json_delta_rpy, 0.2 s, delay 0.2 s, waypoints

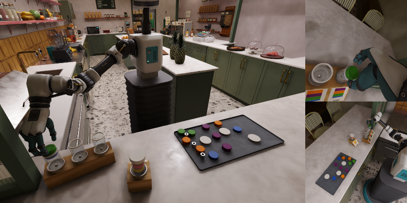R 494 -624 181, 0 0 -100, 93 -38 0, 55, tips 15 12 124, 24 81 125, 6 82 125, -10 40 63, -21 39 59. Base. Camera 1032 -446 580, -80 36 -48, 42 91 -2

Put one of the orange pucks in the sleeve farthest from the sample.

{"arm": {"position": {"x": 15.2, "y": 103.3, "z": 20.0}, "rotation": {"roll": 0.2, "pitch": 0.1, "yaw": 20.3}, "thumb": {"thumb_x": 0.1, "thumb_y": -0.4, "thumb_z": 0.0}, "middle": {"middle_x": -0.1, "middle_y": -0.8, "middle_z": 0.0}, "ring": {"ring_x": 0.0, "ring_y": 0.0, "ring_z": 2.6}, "little": {"little_x": 0.2, "little_y": -0.4, "little_z": -0.4}}, "base": {"forward": -0.1, "left": 0.0, "turn_left": -0.1}}
